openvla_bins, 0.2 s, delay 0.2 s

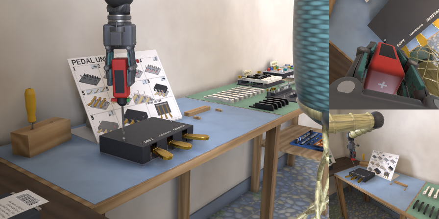R -120 -87 1075, 0 97 25, 99 3 -11, 42. Camera 432, 0 -97 -26

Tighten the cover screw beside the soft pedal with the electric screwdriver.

127 131 129 128 128 128 72
